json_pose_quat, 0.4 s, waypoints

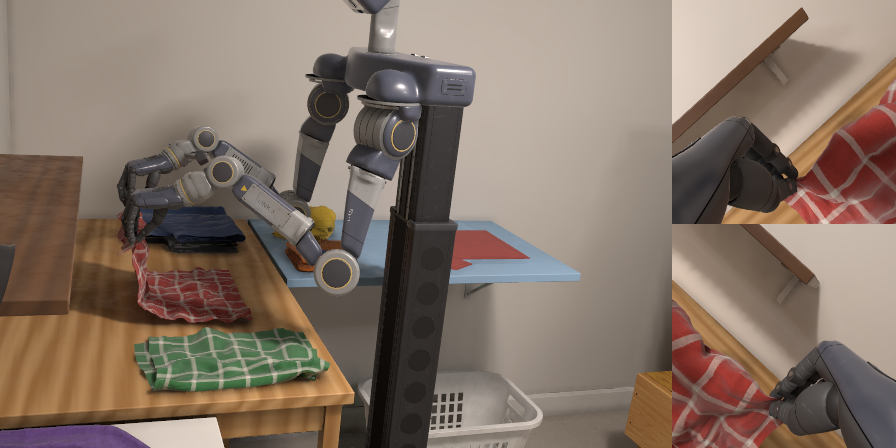R 563 -175 1013, 36 9 -93, 90 23 37, 0, tips 16 38 125, 22 50 126, 4 50 125, -13 47 122, -28 49 110. L 562 81 1014, 36 -9 -93, -90 22 -37, 0, tips 13 -38 125, 21 -49 125, 2 -46 125, -12 -47 122, -27 -49 109. Base. Camera 626 1622 1493, -30 -92 -27, -96 28 9
{"right": {"position": [0.563, -0.175, 1.013], "rotation": [0.116, 0.601, 0.777, 0.148], "gripper": 0.000, "thumb": [0.016, 0.038, 0.125], "index": [0.022, 0.050, 0.126], "middle": [0.004, 0.050, 0.125], "ring": [-0.013, 0.047, 0.122], "little": [-0.028, 0.049, 0.110]}, "left": {"position": [0.562, 0.081, 1.014], "rotation": [0.117, -0.607, 0.772, -0.148], "gripper": 0.000, "thumb": [0.013, -0.038, 0.125], "index": [0.021, -0.049, 0.125], "middle": [0.002, -0.046, 0.125], "ring": [-0.012, -0.047, 0.122], "little": [-0.027, -0.049, 0.109]}, "base": [0.000, 0.000, 0.000]}

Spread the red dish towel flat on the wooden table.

{"right": {"position": [0.599, -0.175, 0.974], "rotation": [0.118, 0.602, 0.776, 0.149], "thumb": [0.020, 0.073, 0.107], "index": [0.019, 0.030, 0.117], "middle": [0.005, 0.041, 0.120]}, "left": {"position": [0.598, 0.080, 0.974], "rotation": [0.118, -0.608, 0.771, -0.149], "thumb": [0.019, -0.073, 0.107], "index": [0.019, -0.029, 0.115], "middle": [0.005, -0.038, 0.120], "ring": [-0.012, -0.048, 0.122], "little": [-0.028, -0.050, 0.109]}}
